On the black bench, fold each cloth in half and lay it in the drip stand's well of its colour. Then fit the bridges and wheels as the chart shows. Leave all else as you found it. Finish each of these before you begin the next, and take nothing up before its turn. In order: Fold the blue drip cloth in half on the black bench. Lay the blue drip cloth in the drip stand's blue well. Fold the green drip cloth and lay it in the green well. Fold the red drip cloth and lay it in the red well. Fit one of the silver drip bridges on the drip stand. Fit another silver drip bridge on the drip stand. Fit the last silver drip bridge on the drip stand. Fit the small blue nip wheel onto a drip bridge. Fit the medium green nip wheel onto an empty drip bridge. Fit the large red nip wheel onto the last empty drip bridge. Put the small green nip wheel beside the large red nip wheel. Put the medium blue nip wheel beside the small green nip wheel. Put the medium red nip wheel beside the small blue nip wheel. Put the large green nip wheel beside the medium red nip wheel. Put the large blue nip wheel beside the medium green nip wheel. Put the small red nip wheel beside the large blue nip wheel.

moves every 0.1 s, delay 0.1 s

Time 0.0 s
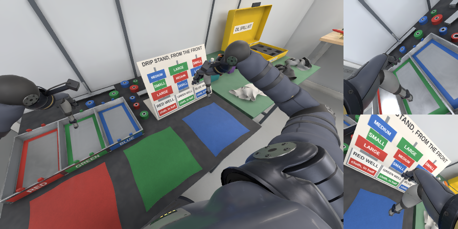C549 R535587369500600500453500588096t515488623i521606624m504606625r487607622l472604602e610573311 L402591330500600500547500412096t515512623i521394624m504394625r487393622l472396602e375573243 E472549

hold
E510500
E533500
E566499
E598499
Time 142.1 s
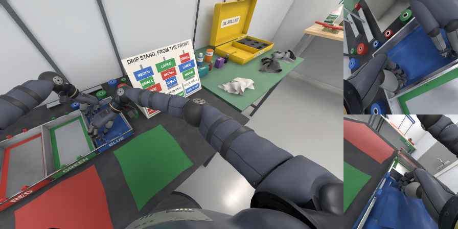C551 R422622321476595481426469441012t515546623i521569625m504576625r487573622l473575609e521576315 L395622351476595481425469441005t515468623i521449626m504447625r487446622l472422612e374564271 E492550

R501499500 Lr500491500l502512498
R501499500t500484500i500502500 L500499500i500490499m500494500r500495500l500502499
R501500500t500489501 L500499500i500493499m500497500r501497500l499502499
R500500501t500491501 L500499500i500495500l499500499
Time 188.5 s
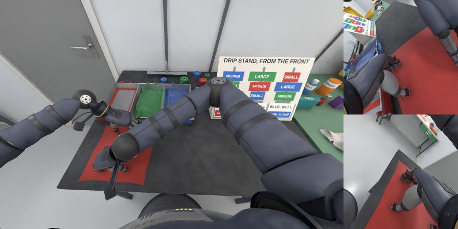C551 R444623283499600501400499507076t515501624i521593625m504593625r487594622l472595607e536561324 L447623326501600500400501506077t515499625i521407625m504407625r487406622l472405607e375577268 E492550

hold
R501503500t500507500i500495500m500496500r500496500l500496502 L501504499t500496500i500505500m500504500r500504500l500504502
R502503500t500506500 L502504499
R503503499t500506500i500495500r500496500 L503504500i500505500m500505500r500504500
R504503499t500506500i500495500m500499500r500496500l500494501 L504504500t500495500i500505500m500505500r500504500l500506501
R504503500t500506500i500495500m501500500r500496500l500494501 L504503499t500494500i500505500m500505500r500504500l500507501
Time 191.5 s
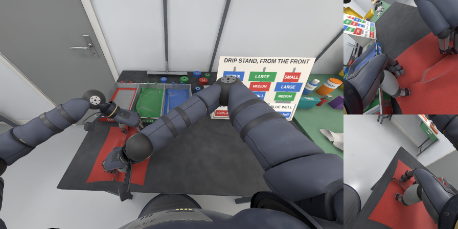C551 R453623283500600500400500506042t515532624i521582625m504594625r487550622l472551610e544561325 L456623325501600500400501506042t515499624i521443625m504442625r487450622l472448610e378578272 E492550

Rt500503500 Li500503500
Rt500503500 Li500503501m500505500
Rt500503500 Li500504501m500506500
Rt500504500 Li500505500m501501500
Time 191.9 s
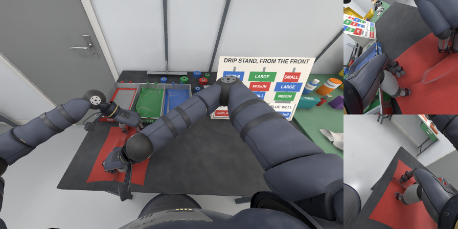C551 R453623283500600500400500506039t515534624i521582626m504594625r487547622l472549609e544561325 L456623325501600500400501506038t515499624i521446626m503445626r487453621l472451610e378578272 E492550

Rt500504500 Li500507498
Rt500504500 Lt500487500m501504498
Rt500504500 Lt501479500i499507497m500507498
Rt500504500 Lt501473498i499509496m500509497
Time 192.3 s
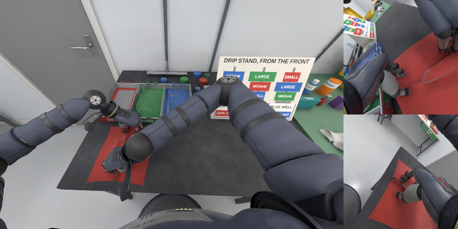C551 R453623282500600500400500506035t515538625i521582626m504594625r487547622l472549609e544561325 L456623325501600500400501506029t515494624i521453624m504447625r487453621l472451610e378578272 E492550

Rt500505500 Lt502472496i499510495m500511497
Rt500507499 Lt501477496i499507497
Rt500508499 Lt501484496
Lt501486497
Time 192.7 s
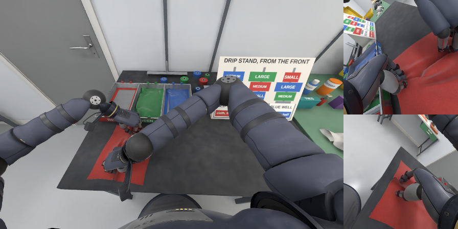C551 R453623283500600500400500506031t515542625i521582626m504594625r487547622l472549609e544561325 L456623325501600500400501506000t515472623i519461621m504458622r487453621l472451610e379578272 E492550

Lt501487497m501501500
Ri500499500m500499500r499511502l498508502
Rt501508496i500494499m500496500r500535500l499531501
Rt502516492i500490499m500494500l501534499
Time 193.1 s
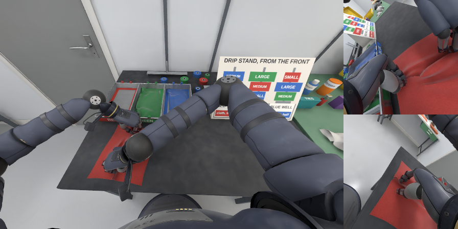C551 R453623283500600500400500506027t515546624i521582626m504594625r487552623l471553611e544561325 L456623325501600500400501506000t515470623i519460621m505457623r487453621l472451610e379578272 E492550

Rt502518491i500489499m500493500
Rt501512494i500492499r501508499l502510498
Rt498485506i500499500m500498500r501496500l501500499
Ri500501500m500495500l500495500
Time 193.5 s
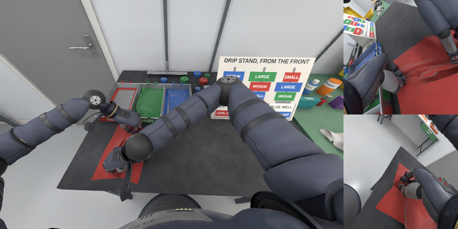C551 R453623283500600500400500506005t516561617i521574625m504588625r487580622l472584609e544561325 L456623325501600500400501506000t515470623i519460621m505457623r487453621l472451610e379578272 E492550

Rt499482506r500495500
Rm500495500r500494500l500494500
Rm500495500r500494500l500495500
Ri500501501m500495500r500494500l500495500
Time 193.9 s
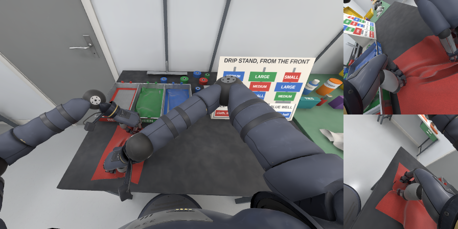C551 R453623283500600500400500506020t515543624i521574625m504583625r488573622l472577609e544561325 L456623325501600500400501506000t515470623i519460621m505457623r487453621l472451610e379578272 E492550

Rm500495500r500494500l500495500
Rt500498501m500495500r500494500l500495500
Rm500495500r500494500l500495500
Rm500495500r500494500l500495500
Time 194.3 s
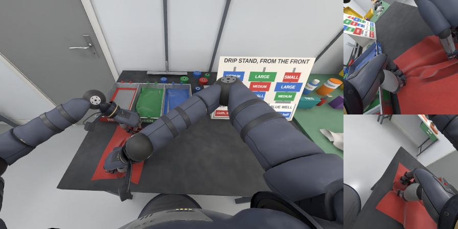C551 R453623282500600500400500506018t515542624i521575626m504577625r488565622l472571609e544561325 L456623325501600500400501506000t515470623i519460621m505457623r487453621l472451610e379578272 E492550

Rm500495500r500494500l500495500
Rm500495500r500494500l500495500
Rm500495500r500494500l500495500
Rm500495500r500494500l500495500
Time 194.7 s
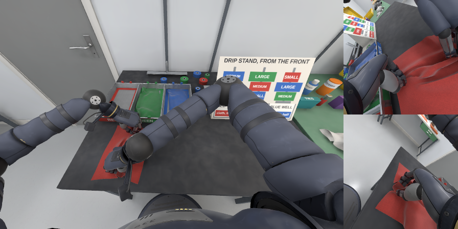C551 R453623283500600500400500506016t515542624i521575626m504571625r488558622l472565609e544561325 L456623325501600500400501506000t515470623i519460621m505457623r487453621l472451610e379578272 E492550

Rm500495500r500494499l500495500
Rm500495500r500494499l501495500
Rm500494500r500494500l501495500
Rm500494499l500495500
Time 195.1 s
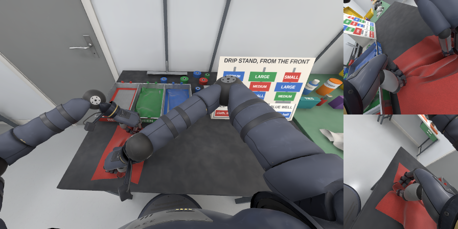C551 R453623283500600500400500506013t515542624i521575626m504567626r488551621l472559609e544561325 L456623325501600500400501506000t515470623i519460621m505457623r487453621l472451610e379578272 E492550

Rm500494499r500497500l500495500
Rm500494499l500495500
Rm500494500l500495500
Rm500494500l500496500
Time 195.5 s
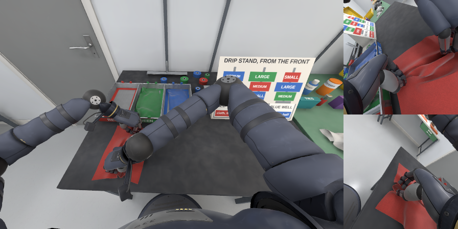C551 R453623283500600500400500506011t515542624i521575626m504561625r488547621l472552609e544561325 L456623325501600500400501506000t515470623i519460621m505457623r487453621l472451610e379578272 E492550

Rm500494500
Rm500493499
Rm500493499
Rm500493499
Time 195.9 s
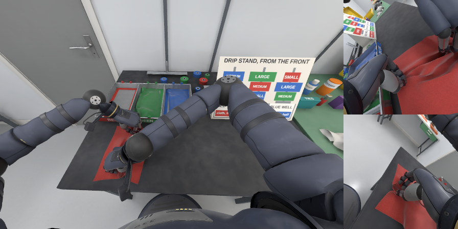C551 R453623283500600500400500506010t515541625i521575626m504557626r488547621l472549609e544561325 L456623325501600500400501506000t515470623i519460621m505457623r487453621l472451610e379578272 E492550

Rt500504498i500496499m500497498r500512500l500506500
Rt501513495i500492498m500495497l500511500
Rt502521492i500488498m500493496
Rt502520492i500490498
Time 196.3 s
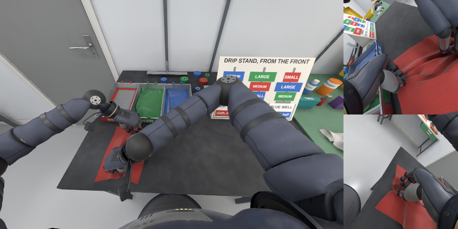C551 R453622283500600501400500506003t515545623i521570624m504557626r488552619l472556609e544561325 L456623325501600500400501506000t515470623i519460621m505457623r487453621l472451610e379578272 E492550

hold
Rm501490496r499504502
Rl500499500
R500500500 L500500499
R500498500 L500498500
R500495500 L500495500
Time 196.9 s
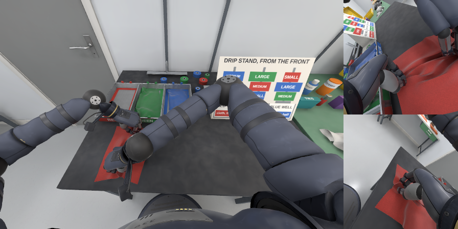C551 R453622283500600501400500506000t515550622i521565624m504558627r488554620l472559609e544560325 L456623325501600500400501506000t515469623i519460622m505457624r487453621l472451610e379578272 E492550

R500493500 L500492500
R500491500r500502501 L500490500
R500491500 L500490500500499501500
R500491500499499500500 L500491500
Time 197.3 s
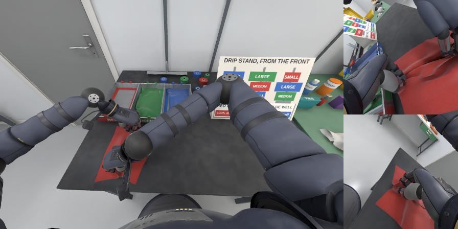C551 R453619283500600500400500506000t516550622i521565624m504558627r487556621l472559609e544558325 L456619325501600500400501506000t515469622i518459622m505457624r487453621l472451610e378577272 E492550

R500492500 L500492500
R500493500 L500493500
R500493500 L500493500
R500495500 L500494500
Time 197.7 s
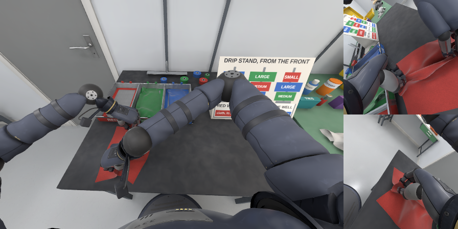C551 R453616283500600499400500505000t516550622i521565624m504558627r487556621l472559609e545556325 L456616325500600500400500505000t515469622i518459622m505457624r487453621l472451610e378575273 E492550

R500497500 L500496500
R500498500 L501498500
hold
hold
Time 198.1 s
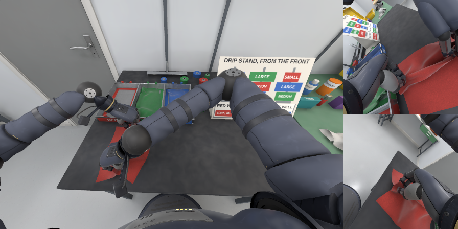C551 R453614283500600499400500505000t516550622i521565624m504558627r487556621l472559609e545555326 L456614325500600500400500505000t515469622i518459622m505457624r487453621l472451610e378575273 E492550

hold
R501497500e500495500 L500497500
R501494500e500493500 L500494500
R500490500e499491500 L500490499
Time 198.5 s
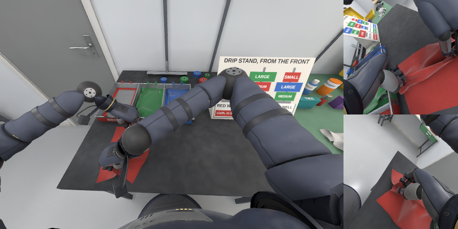C551 R453613283500600499400500505000t516550622i521565624m504558627r487556621l472559609e545554326 L456613325500600500400500505000t515469622i518459622m505457624r487453621l472451610e378575273 E492550

R500487499 L500487499
R500486499 L500485500
R500486500 L500485500
R500486501 L500486500
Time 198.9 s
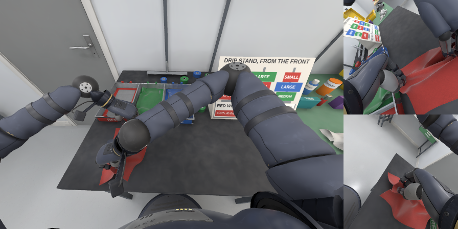C551 R453607283500600500400500505000t516550622i521565624m504558627r487556621l472559609e545549326 L456607325500600500400500506000t515469622i518459622m505457624r487453621l472451610e378572274 E492550

R500485500 L500486500
R500485500 L500486500e499491502
R500486500 L500486500
R500486500 L500486500
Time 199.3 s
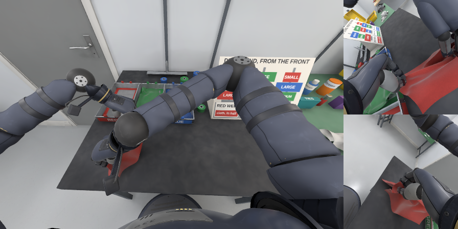C551 R453602283500600499400500505000t516550622i521565624m504558627r487556621l472559609e545547325 L456602325500600500400500505000t515469622i518459622m505457624r487453621l472451610e378570275 E492550

R500486500 L501486500
R500486500500501500500 L501486500
R500486500 L500486500
R500486500 L500486500
